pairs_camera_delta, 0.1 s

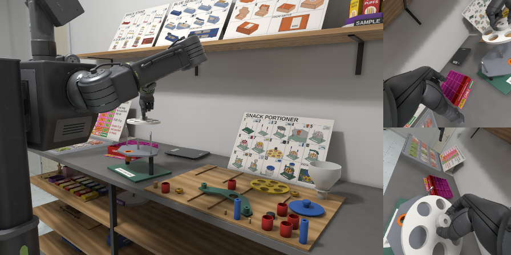R -212 -48 1246, -1 99 16, -20 -15 97, 16, tips 14 19 104, 14 56 105, 5 38 53, -9 35 47, -18 35 43. L -474 -143 1385, -1 99 16, -81 9 -58, 54, tips 13 6 104, 12 -85 105, 5 -36 62, -8 -34 55, -18 -32 50. Base. Camera 420, 1 -99 -16

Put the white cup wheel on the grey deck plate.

R: position x=-30 y=+40 z=+26 rotation rx=+0.5 ry=+0.1 rz=+0.3 grip=-15 thumb thumb_x=+1 thumb_y=+16 thumb_z=-4 index index_x=+2 index_y=-16 index_z=-5 middle middle_x=+0 middle_y=+0 middle_z=+0 ring ring_x=+0 ring_y=+0 ring_z=+0 little little_x=+0 little_y=+0 little_z=+0 | L: position x=+0 y=+0 z=+0 grip=+1 thumb thumb_x=+0 thumb_y=+0 thumb_z=+0 index index_x=+0 index_y=+0 index_z=+0 middle middle_x=+0 middle_y=+0 middle_z=-1 ring ring_x=+0 ring_y=+0 ring_z=+0 little little_x=+0 little_y=+0 little_z=+0 | base forward=+0 left=+0 turn_left=+0.0
